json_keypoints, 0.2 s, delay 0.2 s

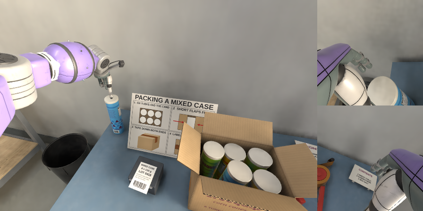R 522 -450 402, 0 0 -100, 98 -17 1, 96, tips 15 -12 123, 21 106 124, 4 106 125, -13 107 122. L 635 469 286, -4 -5 -100, -72 -69 6, 87, tips 15 5 124, 24 -97 126, 6 -98 125, -10 -40 66. Base. Head 20 38. Camera 134 29 682, 74 27 -62, 34 -94 0
{"right": {"points": [521.0, -449.3, 522.3, 464.4, -439.6, 402.0, 578.7, -459.6, 402.5], "thumb": [15.0, -12.1, 123.1], "index": [21.1, 105.7, 124.2], "middle": [4.0, 106.3, 125.3], "ring": [-12.5, 106.7, 121.6]}, "left": {"points": [640.4, 474.9, 405.7, 596.7, 432.7, 289.1, 674.3, 506.2, 282.6], "thumb": [14.9, 4.6, 124.2], "index": [24.0, -97.3, 125.6], "middle": [6.2, -97.9, 125.1], "ring": [-9.9, -40.4, 66.0]}, "base": [0.0, 0.0, 0.000], "head": [0.348, 0.664]}

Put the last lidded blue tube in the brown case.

{"right": {"points": [520.9, -449.4, 522.0, 464.3, -439.7, 401.7, 578.6, -459.7, 402.2], "thumb": [14.9, -12.0, 123.1], "ring": [-12.6, 106.7, 121.6]}, "left": {"points": [640.6, 475.4, 366.4, 597.1, 433.0, 249.8, 675.0, 506.8, 243.4], "thumb": [15.0, 4.6, 124.2], "index": [23.9, -97.5, 125.6], "middle": [6.2, -98.2, 125.1], "ring": [-9.9, -40.3, 65.3]}, "base": [0.0, -0.2, 0.000], "head": [0.346, 0.662]}
